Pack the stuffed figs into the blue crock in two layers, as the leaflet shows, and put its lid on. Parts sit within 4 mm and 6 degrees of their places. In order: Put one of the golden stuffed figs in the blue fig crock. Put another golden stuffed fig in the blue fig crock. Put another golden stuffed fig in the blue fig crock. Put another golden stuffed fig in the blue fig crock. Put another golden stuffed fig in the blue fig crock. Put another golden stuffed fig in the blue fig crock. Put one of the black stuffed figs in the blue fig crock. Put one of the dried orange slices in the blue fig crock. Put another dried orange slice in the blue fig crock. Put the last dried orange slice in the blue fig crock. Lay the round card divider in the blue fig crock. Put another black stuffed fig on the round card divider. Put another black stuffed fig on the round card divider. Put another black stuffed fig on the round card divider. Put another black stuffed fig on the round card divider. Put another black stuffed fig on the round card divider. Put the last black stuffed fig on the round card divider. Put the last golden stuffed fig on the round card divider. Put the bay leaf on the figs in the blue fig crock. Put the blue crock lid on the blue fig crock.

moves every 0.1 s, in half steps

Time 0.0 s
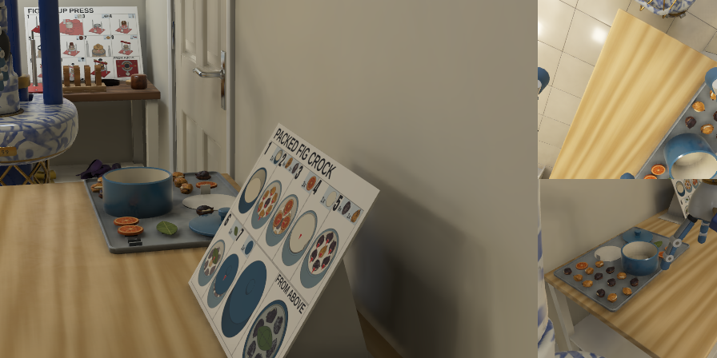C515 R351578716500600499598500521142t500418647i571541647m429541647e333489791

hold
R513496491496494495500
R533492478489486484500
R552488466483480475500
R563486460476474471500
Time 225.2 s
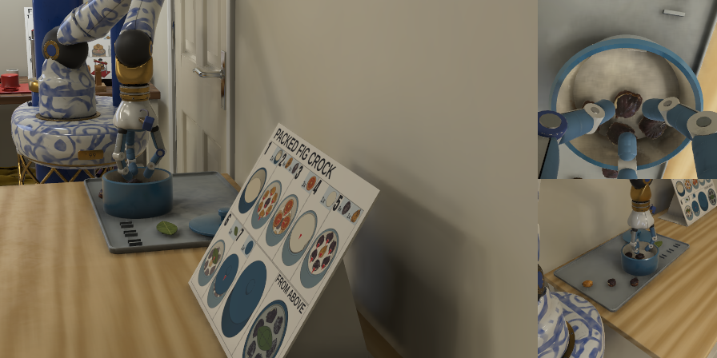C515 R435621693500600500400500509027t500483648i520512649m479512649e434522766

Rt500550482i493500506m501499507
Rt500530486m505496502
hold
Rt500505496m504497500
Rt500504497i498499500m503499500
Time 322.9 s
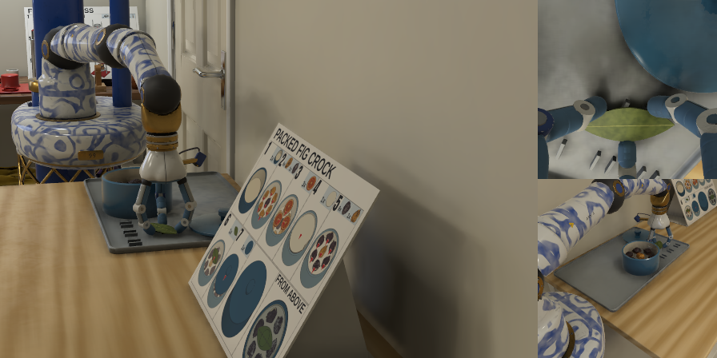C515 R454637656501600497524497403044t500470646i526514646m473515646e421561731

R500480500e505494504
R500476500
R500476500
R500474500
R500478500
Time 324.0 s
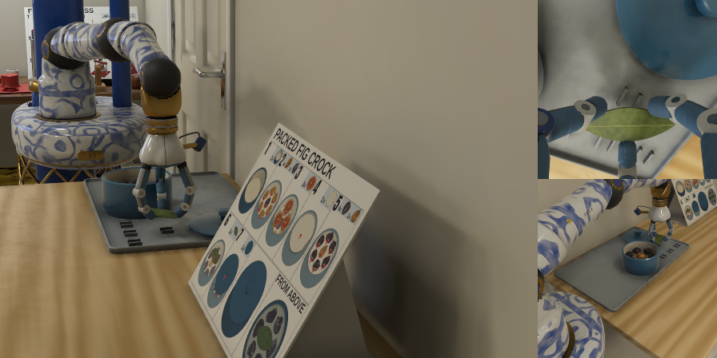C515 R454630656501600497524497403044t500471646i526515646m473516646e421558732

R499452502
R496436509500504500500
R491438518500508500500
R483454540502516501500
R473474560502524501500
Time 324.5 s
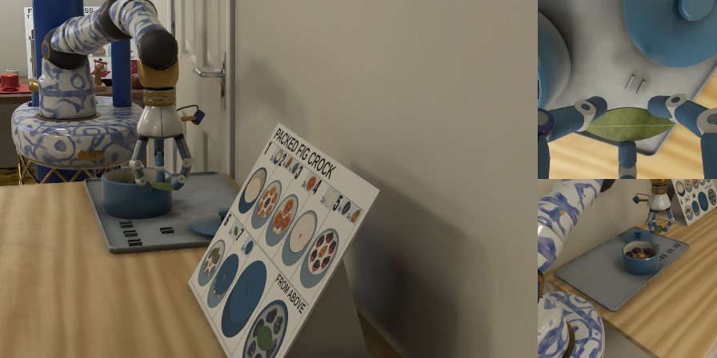C515 R452616660501600497518497402044t500471646i526515646m473516646e423544738

R466488572502528501500e528410570
R466496577502530501500
R464500575503530502500
R464500575503530502500
R465500574503530502500
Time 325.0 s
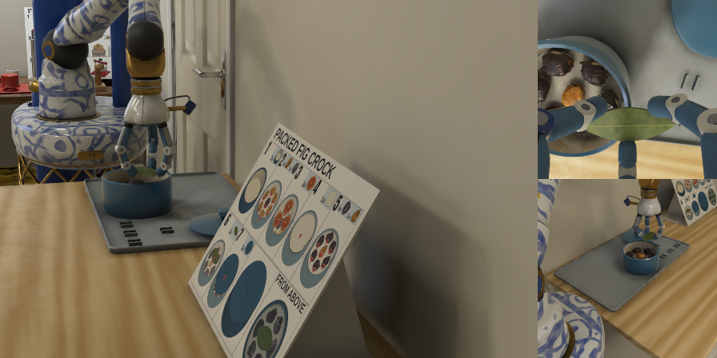C515 R443615680501600498491498400044t500471646i526515646m473516646e427523755

R468502571503530502500
R474512558503524502500
R480522540502516501500i497501499m503497499
R490518520502508501500
hold
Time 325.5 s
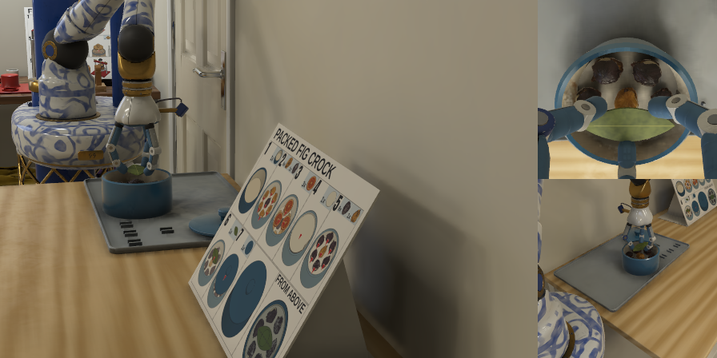C515 R437618693500600499473499404044t500471646i525515646m473515646e427516764

R500502500
hold
hold
hold
R500514500
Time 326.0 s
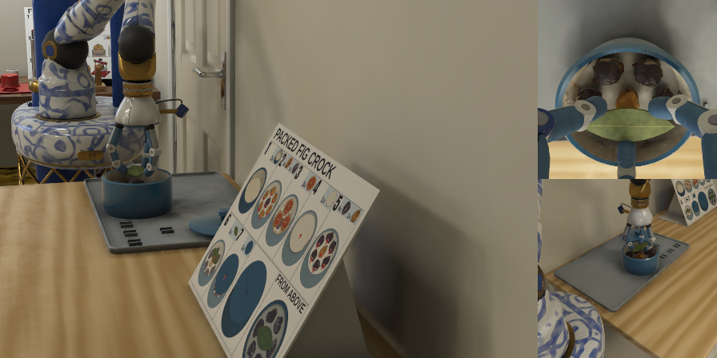C515 R437619693500600500473500404044t500471646i525515646m473515646e427517763

R500528500500498500500i498499500m504499499e510514493
R500530500e510516493
R502524501e508512493
R500512500e502506497
R500504500e501502498
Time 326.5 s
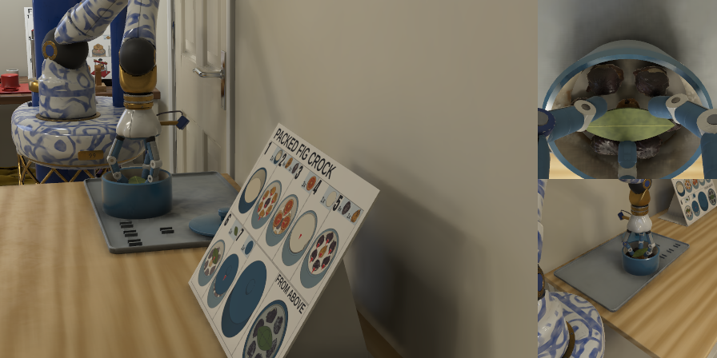C515 R437625693500600500474500404044t500471646i525515646m473516646e429520762

hold
hold
Rt500501500i499500500m502499500
Rt500501500i499500500m501500500
Rt500499500i501501500m499500500
Rt500498500i502501500m499501500
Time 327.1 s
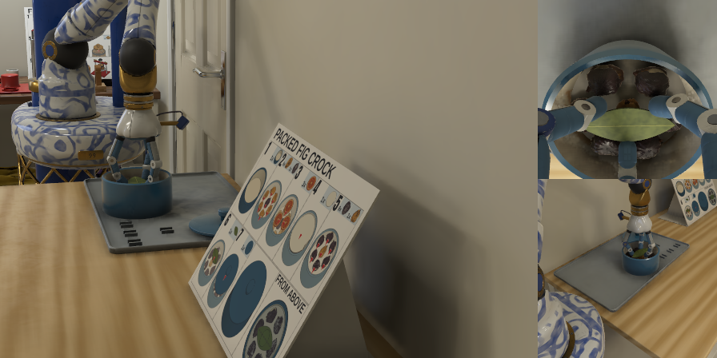C515 R437625693500600500474500404046t500470647i526515647m472516647e429520762

Rt500498500m499501500
hold
Rt500498500
Rm501499500
R500488500
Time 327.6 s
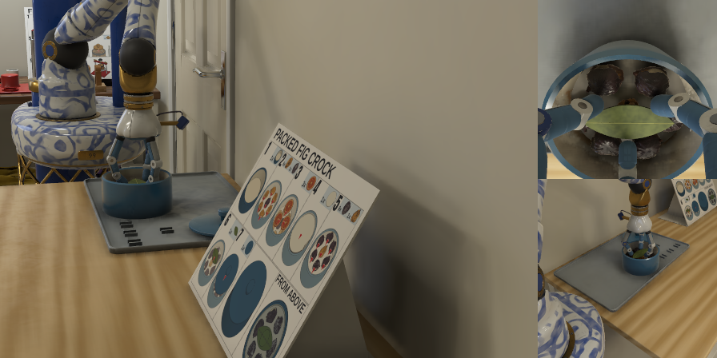C515 R437625693500600500474500404049t500468647i528516647m471517647e429520762

R500470500i501500500m500499500
R500452500
R500442500
R500452500
hold
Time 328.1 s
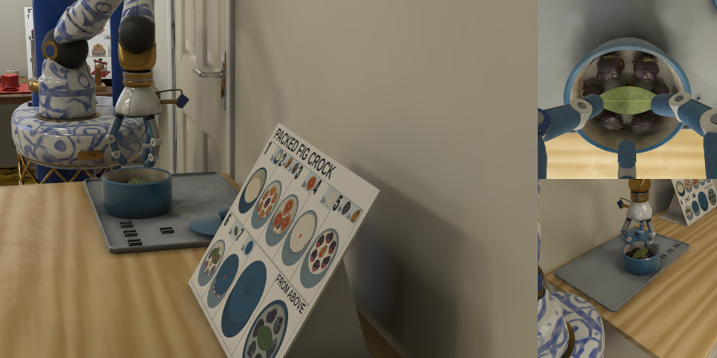C515 R437614693500600500474500404049t500467647i528516647m472516647e426515765

R501494498
hold
hold
R521502485497512498500t500501500i499500500m501500500
R548502469496524495500
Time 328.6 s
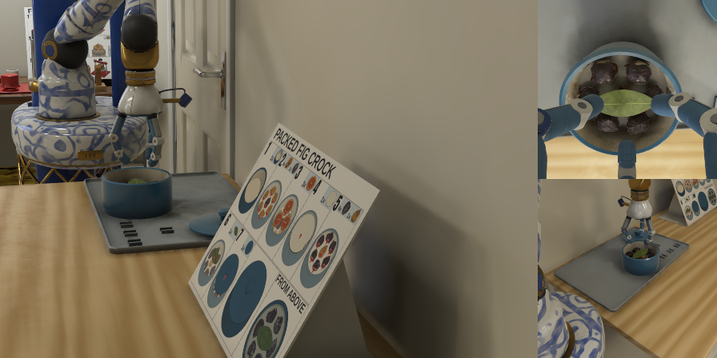C515 R440613691501600499468499405049t500468647i528516647m472516647e427515765

R568504456495534494500
R577504447492540491500
R582502444492544491500
R584502443493546490500e527562473
R584504443492544487500e523566469
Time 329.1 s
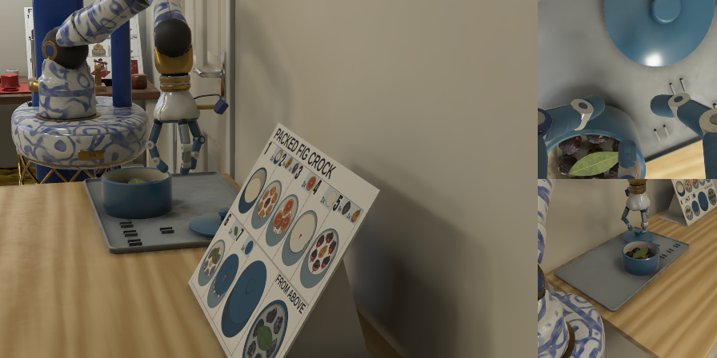C515 R461614677506600492435498424048t500468647i528516647m473516647e434529758

R584504443492544487500
R584502440492544487500
R580504442494542485500
R562516456494534488500
R541526471497522490500
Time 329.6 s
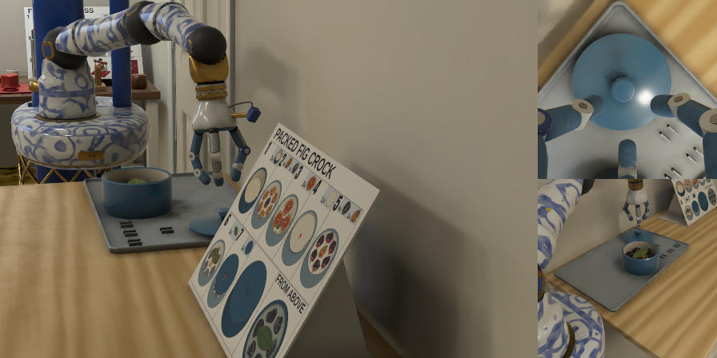C515 R481616664511598484413502451048t500468647i528516647m473516647e434550745

R522520484498510493500
hold
hold
R500498500
R500502500
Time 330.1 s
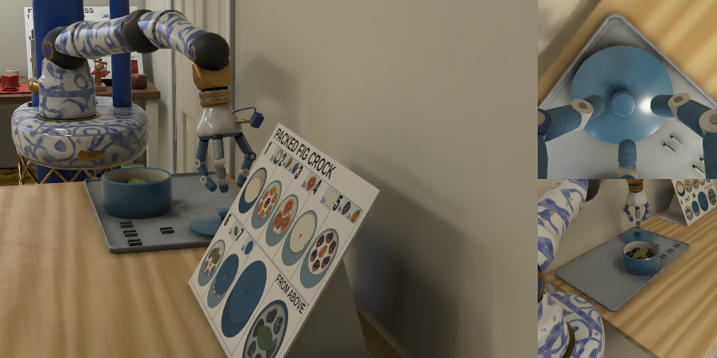C515 R483618662513598483412504453048t500468647i528516647m473516647e433555743

R500520500
R500540500498500499500
R500548500
R499548502498500499500
R499542502
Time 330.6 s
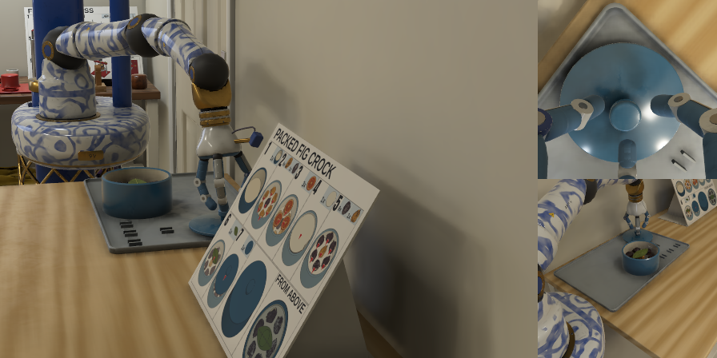C515 R483629662514598483412504453048t500468647i528516647m473516647e435557744

R500534500
R500520500
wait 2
Rm498501501
Rt500503500i498498500m501499501
Rt500509500i493496500m506497501
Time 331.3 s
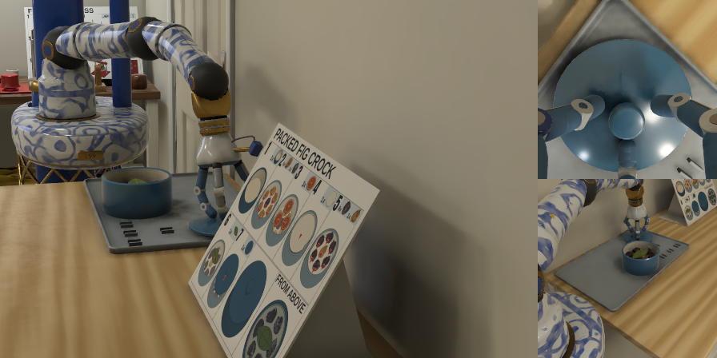C515 R483632662514598482412504453046t500469647i527516647m474515646e435559744

Rt500512500i490494500m509495501
Rt500512500i489494500m510494500
Rt500501499i498499499m501499499
Rt500506496i493495495m506496496
Rt500512493i485491491m514492492
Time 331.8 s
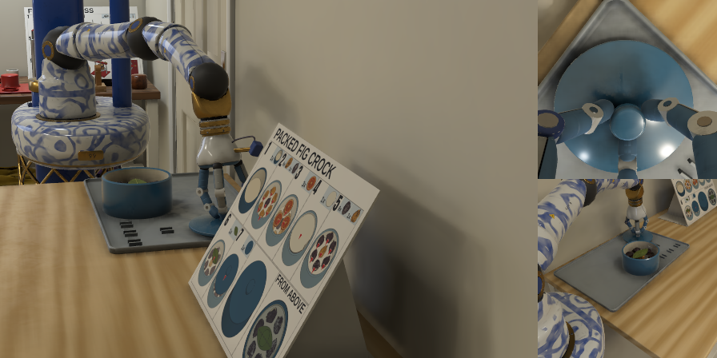C515 R483632662514597482412504453028t500478646i519511646m481511646e436559744

Rt500516492i481489489m518490490
Rt500515493i483489490
Rm516490491
hold
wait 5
R500474500
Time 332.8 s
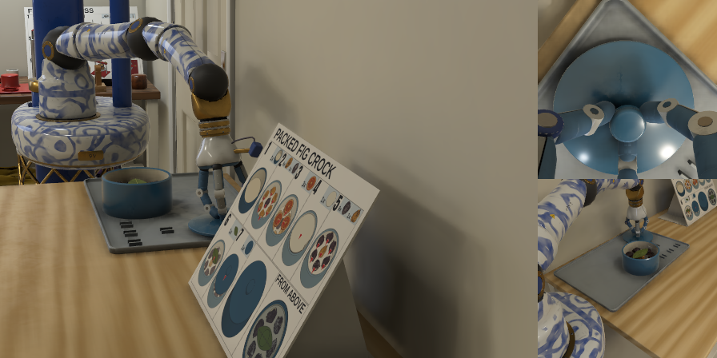C515 R483633662514597482412504453025t500479645i518511645m483510645e435559744

R500448500
R499418502
R492402504i484488490
R469420519e507424540
R443452537e518408566
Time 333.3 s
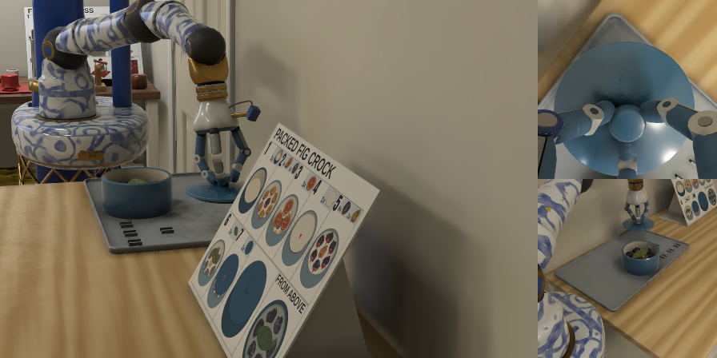C515 R480614664514597482412504453025t500479645i518511645m483510645e435546748

R427478551e514408572
R421492553e501416563
R419498552e491428553
R422500552e484436545
R430500548
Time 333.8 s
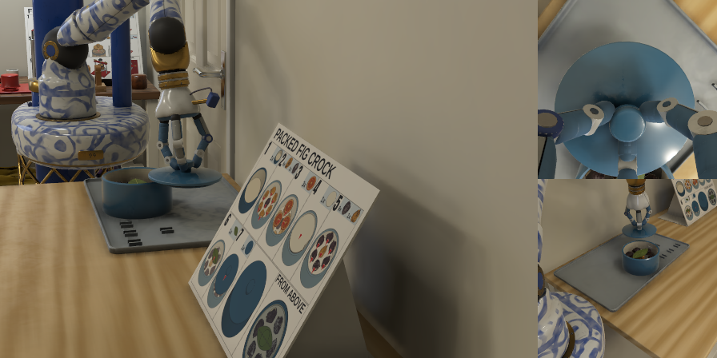C515 R460612677515597482412505453025t500479645i518511645m483510645e435525763

R441498539
R466498522
R487498508
hold
hold
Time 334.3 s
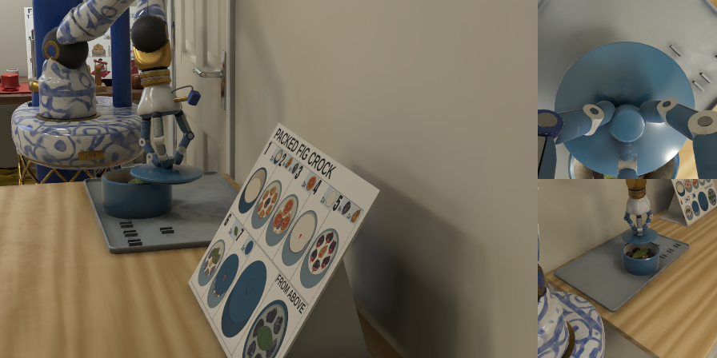C515 R452612682514597482412504453025t500479645i518511645m483510645e432519767

R480498513i484487490
R461498526500500497500
R448496533
R445496534501500496500
R447496535501500496500
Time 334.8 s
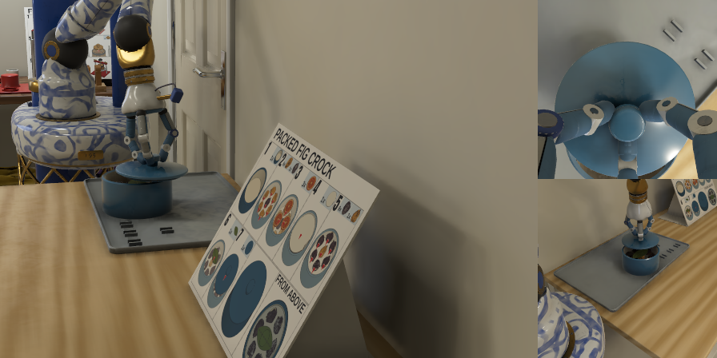C515 R443612688516597482412506453025t500479646i519510645m483510645e427512770

R449498535501502496500
R465508524
R483516510500500500500
R494518501
R499512502
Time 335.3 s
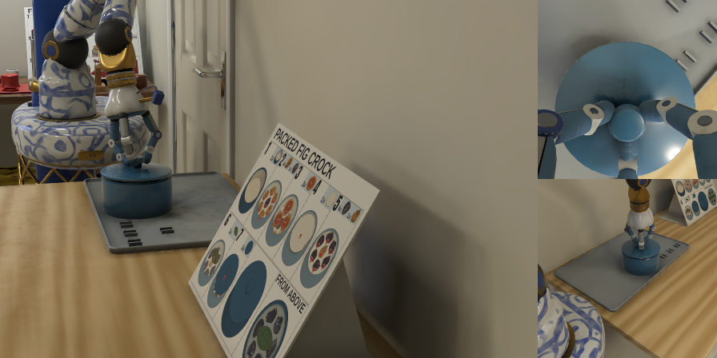C515 R435615693518597482412508454025t500479646i519510645m483510645e422508771

R499510502
R500508500
R500502500m514490492
R500498500
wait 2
R500500500t500508497i492494496m507495497
Rt500501500i499500500m501500500
Rt500499500i501500500m499500500
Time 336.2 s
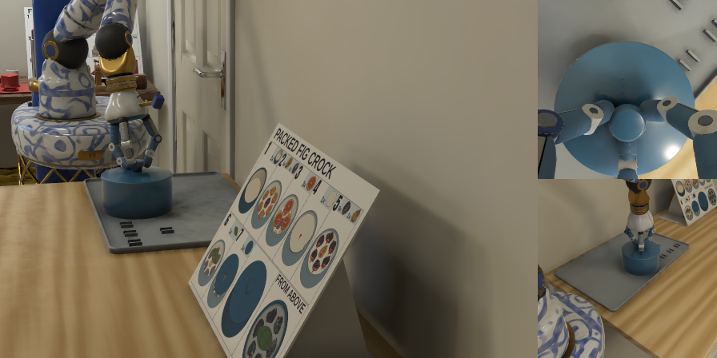C515 R435616693518597482412508454027t500478646i520511646m483510645e422508770

Rt500499500i501501500m498501500
Rt500498500i501501500m498501500
Rt500498499i502501499m497501500
Rt500492500i506504500m491505501
Rt500493500i506504501m489506502
Rt500495501m488507503
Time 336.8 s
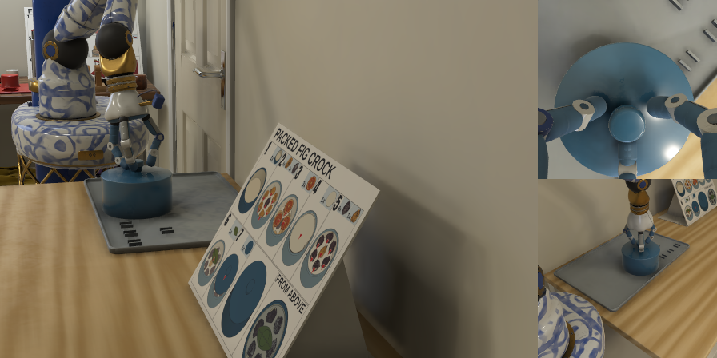C515 R435616693518597482412508454041t500469646i526515646m478513644e423509770

Rm488507504
Rm488507504
Ri501501500m488507504
R498496503m487507504
R494480505
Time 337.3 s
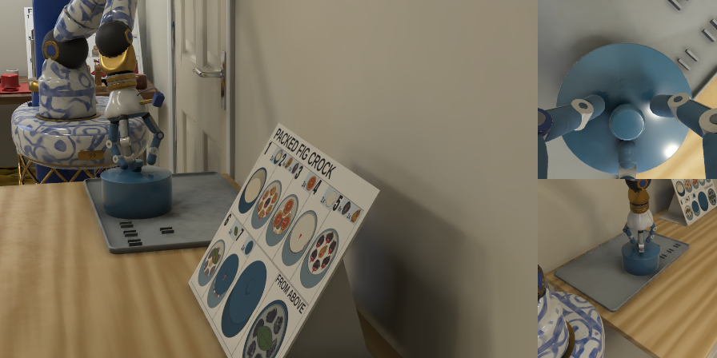C515 R435615693518597482412508454050t500468647i527516646m469518647e422508771

R494460505m490505503
R498444503m501499500e490480527
R507430498m507496498e491482528
R516416489m508496498e491484526
R518414486e491488518
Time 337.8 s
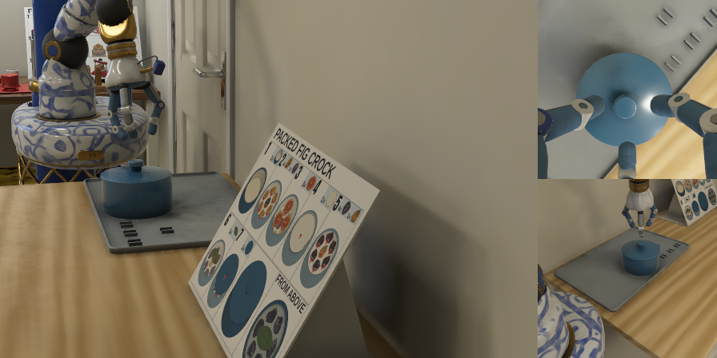C515 R436597692518597482412508454049t500468647i528516646m470517647e419503777

R517430488e494492511
R512454491e498496506
R505480494m501499500
R501496498
hold
hold
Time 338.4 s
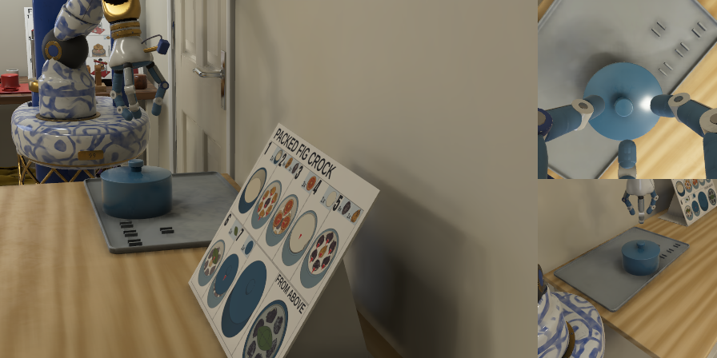C515 R438589691518597482412508454048t500468647i528516646m472516647e419502779

hold
hold
R501502498
hold
hold
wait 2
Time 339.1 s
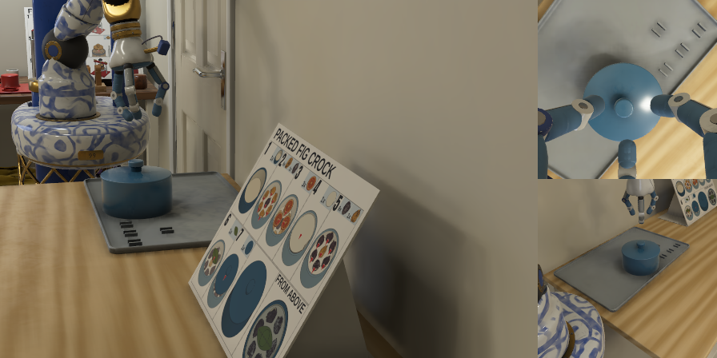C515 R438589691518597482412508454048t500468647i528516646m472516647e419502778

hold
hold
hold
hold
hold
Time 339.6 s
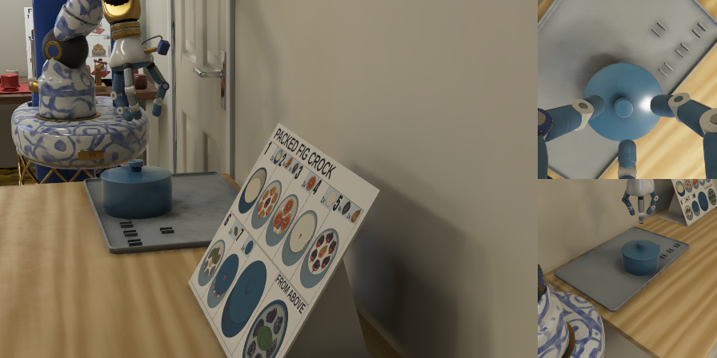C515 R438589691518597482412508454048t500468647i528516646m472516647e419502778

done
